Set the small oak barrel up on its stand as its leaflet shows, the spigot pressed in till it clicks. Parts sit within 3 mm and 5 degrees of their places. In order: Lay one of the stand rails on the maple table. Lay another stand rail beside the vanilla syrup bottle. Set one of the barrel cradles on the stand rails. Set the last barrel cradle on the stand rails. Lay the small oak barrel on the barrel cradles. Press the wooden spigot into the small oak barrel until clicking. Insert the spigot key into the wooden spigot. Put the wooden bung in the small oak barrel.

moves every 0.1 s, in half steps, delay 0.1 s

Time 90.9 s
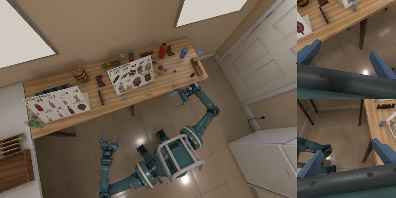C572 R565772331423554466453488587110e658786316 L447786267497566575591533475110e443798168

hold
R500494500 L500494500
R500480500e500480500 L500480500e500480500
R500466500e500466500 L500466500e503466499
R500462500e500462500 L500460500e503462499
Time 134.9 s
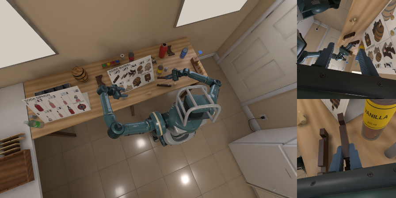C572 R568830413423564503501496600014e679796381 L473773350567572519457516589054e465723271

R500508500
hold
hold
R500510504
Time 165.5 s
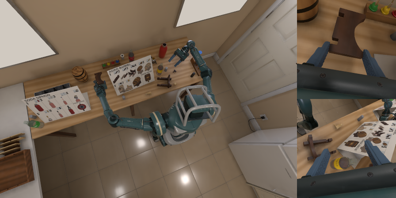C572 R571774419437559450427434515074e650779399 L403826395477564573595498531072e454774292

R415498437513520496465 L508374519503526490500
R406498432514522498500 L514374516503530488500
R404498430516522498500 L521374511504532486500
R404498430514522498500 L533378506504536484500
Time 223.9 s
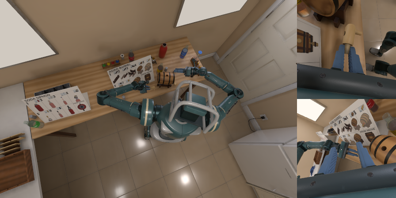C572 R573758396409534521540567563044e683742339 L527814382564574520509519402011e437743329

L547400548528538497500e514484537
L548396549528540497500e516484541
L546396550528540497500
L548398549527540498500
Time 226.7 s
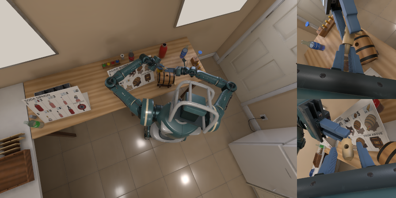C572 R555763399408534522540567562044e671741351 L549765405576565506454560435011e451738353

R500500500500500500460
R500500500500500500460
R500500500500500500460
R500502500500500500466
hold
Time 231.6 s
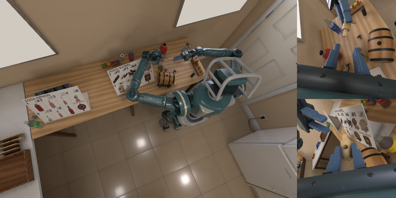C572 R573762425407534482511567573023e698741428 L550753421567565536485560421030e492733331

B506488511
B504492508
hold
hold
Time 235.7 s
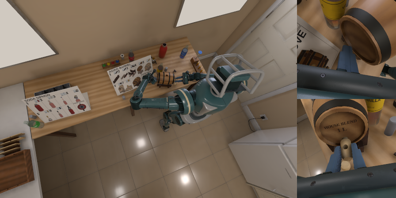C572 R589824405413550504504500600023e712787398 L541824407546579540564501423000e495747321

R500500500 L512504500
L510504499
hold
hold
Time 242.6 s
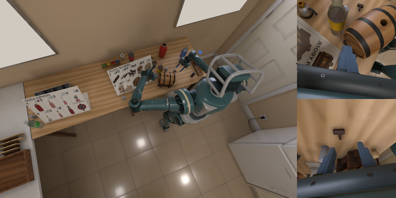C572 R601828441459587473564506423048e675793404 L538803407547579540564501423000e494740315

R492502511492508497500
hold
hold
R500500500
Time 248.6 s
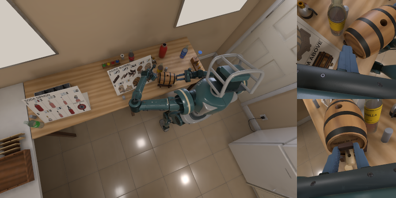C572 R591812405413549504505501600032e714785400 L538803407547579540564501423000e494740315

R500508500498500500500
R500510500
R500512500
R500514498
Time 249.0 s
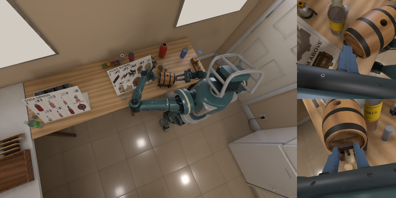C572 R591814405413550503505502600032e714785400 L538803407547579540564501423000e494740315

R500512498
hold
hold
hold
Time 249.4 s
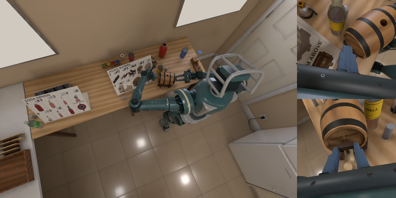C572 R591816405413549503505502600032e714785399 L538803407547579540564501423000e494740315

R500508500
R500514500
R500514498e500500502
R500510498
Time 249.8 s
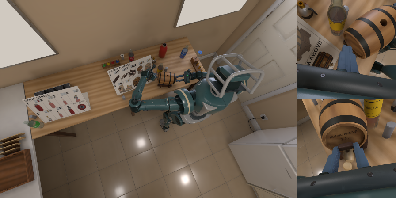C572 R591817405413550503505502600032e714786399 L538803407547579540564501423000e494740315

R500506500
hold
R500500500
hold
R500500500500500500514 L500500500500500500540
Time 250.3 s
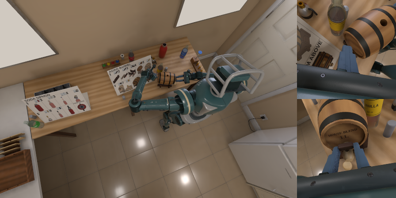C572 R591819405413550503505502600032e714786399 L538803407547579540564501423000e494740315

L500500500500500500540
L500500500500500500540
L500500500500500500536
hold
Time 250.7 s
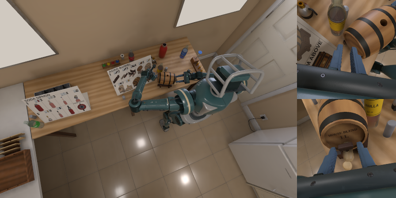C572 R591819405413550503505502600046e714786399 L538803407547579540564501423023e494740315

hold
hold
hold
R502496500
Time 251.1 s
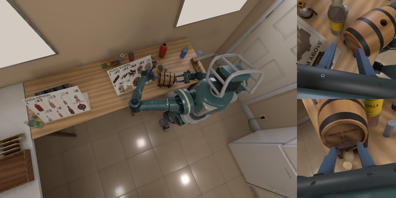C572 R591819405413550503505502600046e714786399 L538803407547579540564501423045e494740315

R510480499
R518464500
R522456501
R520458501
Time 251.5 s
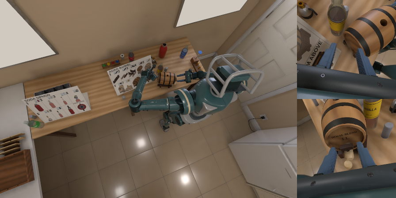C572 R595812405413550503505502600046e717782400 L538803407547579540564501423045e494740315

R512474500
hold
hold
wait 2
R516502498500500498500
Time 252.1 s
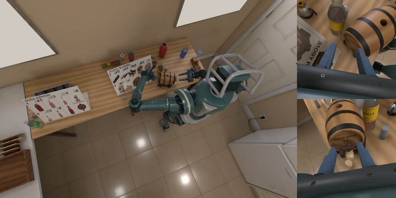C572 R596809405413550503505502600046e719781400 L538803407547579540564501423045e494740315

R535510497
R547530492501498496500
R548552488501496494500
R534568485501496494500e518492488
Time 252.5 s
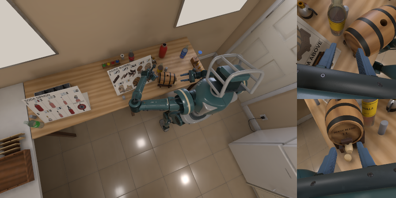C572 R604813403414552503504501600046e726776398 L538803407547579540564501423045e494740315

R514576484501496496500e500510488
R498578486501498496500e484526486
R489572488501498494500e476536483
R489554492e478530485
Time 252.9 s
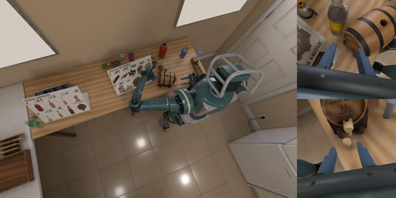C572 R606829401416555501502501600046e724781395 L538803407547579540564501423045e494740315

R490532499
R494514499
hold
R500500500
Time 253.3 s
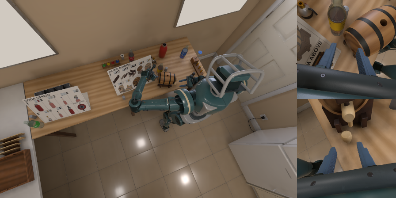C572 R605836400417556501501500600046e722783394 L538803407547579540564501423045e494740315

hold
R498500502
R483504504500498498500
R467508506
R465508505
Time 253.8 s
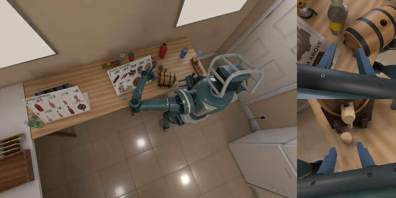C572 R601837401417556500501500600046e718785395 L538803407547579540564501423045e494740315

R473506502
R488502500
hold
R500500500
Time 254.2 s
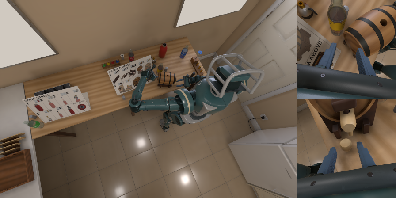C572 R598837401417556500501500600046e715787395 L538803407547579540564501423045e494740315

hold
R498500500
R486504500
R476508501
R478506499
R486504498
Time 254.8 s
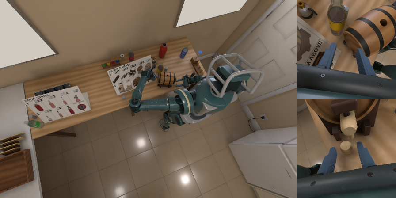C572 R594838401417556500501500600046e712790395 L538803407547579540564501423045e494740315

R494502501
hold
hold
R498500498502500500496
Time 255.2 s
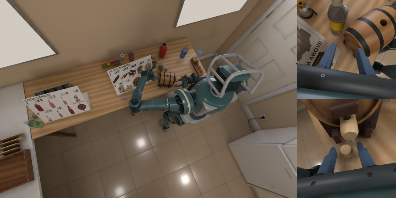C572 R593839401417556500501500600046e711790395 L538803407547579540564501423045e494740315

hold
R500500500500500500496
hold
R500500500500500500496
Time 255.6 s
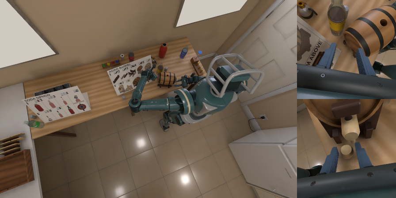C572 R593839401417556501501500600038e711790395 L538803407547579540564501423045e494740315

hold
R500500500500500500496
hold
R500500500500500500496
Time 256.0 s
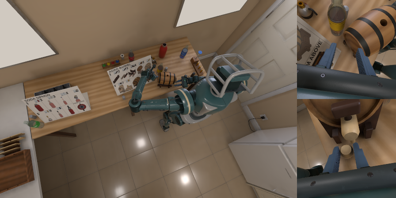C572 R593839401417556501501500600030e711790395 L538803407547579540564501423045e494740315

hold
R500500500500500500496
hold
R500500500500500500496
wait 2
R510498499
R522494499
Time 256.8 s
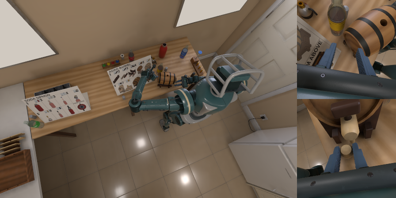C572 R593839401417556501501500600027e711790394 L538803407547579540564501423045e494740315

R542486500
R558474502
R552448505498502500500
R533424507e543458510
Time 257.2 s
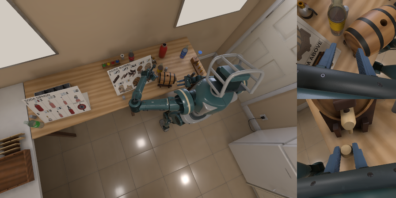C572 R601835401417556501501499600027e719785394 L538803407547578540564501423045e494740315

R513410510500502500500e526466518
R494408511e507478521
R478408511500502500500e489492525
R466410511e470504528
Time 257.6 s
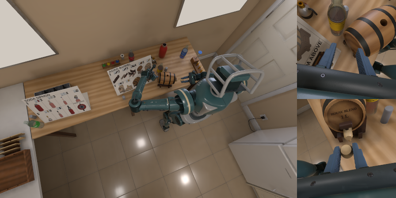C572 R605815403418557502502500600027e724778399 L538803407547579540564501423045e494740315

R452416510500502500500e451514534
R442424508500502502500e434520537
R430436509500502502500e416524539
R420450507500502500500e402524537
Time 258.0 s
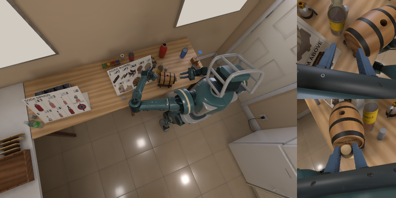C572 R594797405417556503504500600027e710782407 L538803407547579540564501423045e494740315

R414468506500502500500
R417486503500502500500
R437496501
R462500501
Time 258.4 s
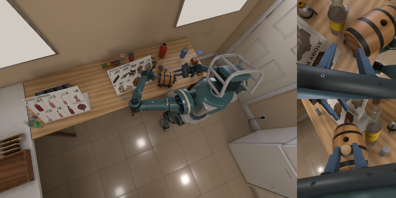C572 R578791406418556504505501600027e693786411 L538803407547579540564501423045e494740315

R482502502
hold
R500500500
hold
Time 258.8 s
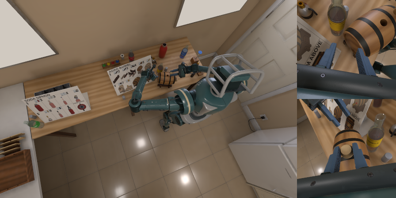C572 R572791406417556504505500600027e688787411 L538803407547579540564501423045e494740315

R498500500500500500509
R484504500
R470508498502500498500
R468508498
R476506499
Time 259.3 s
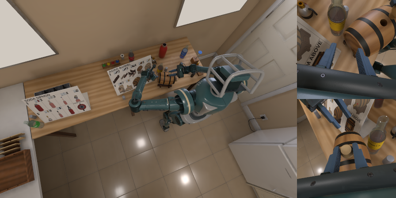C572 R567793406418557504505500600028e682787411 L538803407547579540564501423045e494740315

R490508501
R496512499
R500516500
R500514500
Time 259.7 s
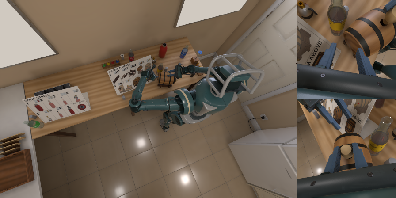C572 R566795406418557504505500600028e681788410 L538803407547579540564501423045e494740315

hold
R500504500
hold
hold
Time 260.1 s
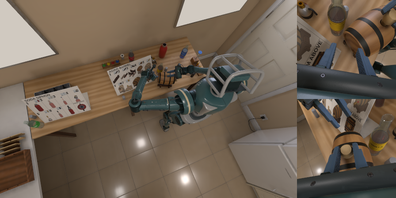C572 R566796406418557505505500600028e682789409 L538803407547579540564501423045e494740315

R500504498502500498500
R500510498504500499500
R502514498504500501500
R502510500504500501500
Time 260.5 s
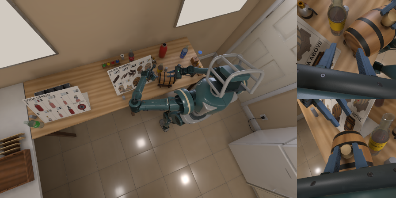C572 R566798406418557506505497600028e682789408 L538803407547579540564501423045e494740315

hold
R500502498
hold
R500500500
R500500500500500500519
hold
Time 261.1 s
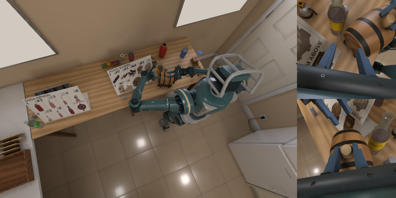C572 R566799406418557507505496600028e682790408 L538803407547579540564501423045e494740315

hold
hold
R502496500 L498498500
R510478499 L489482490
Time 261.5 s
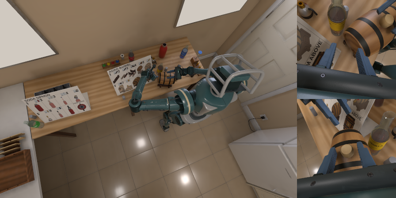C572 R566799405418557507505496600047e682790408 L538803407547579540564501423045e494740315

R520458501 L478464481
R526444500 L471454474
R531438498e512474528 L467448473
R532434500 L467452475
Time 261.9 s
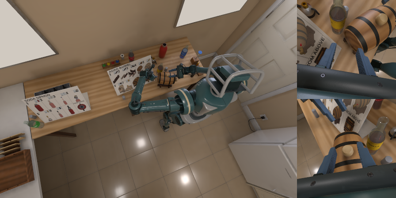C572 R570791405418557507505496600047e684787410 L534796403547578540564501423045e494737310

R532436500 L475458478
R528442500498500500500 L486476488
R522452499
R512472500
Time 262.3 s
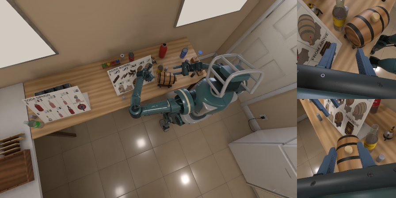C572 R577777405418557507505496600047e686782416 L529788399547578541564501423045e495734303

hold
hold
hold
hold
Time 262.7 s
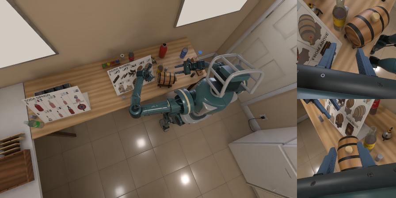C572 R578774405418557506505496600047e686780417 L528788399547578540564501423045e495734303

R500500500
hold
hold
hold
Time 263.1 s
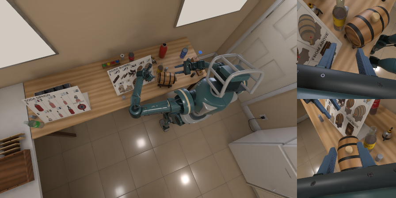C572 R578774405418557506505497600047e686780417 L528788399547578540564501423045e495734303

hold
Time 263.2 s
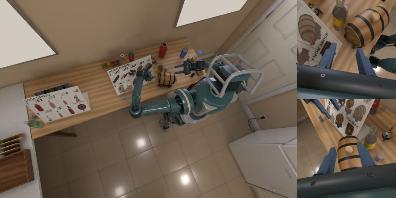C572 R578774405418557506505497600047e686780417 L528788399547578540564501423045e495734303

hold
hold
hold
hold
hold
hold
hold
hold
hold
hold
L500500498
hold
L500500500
done
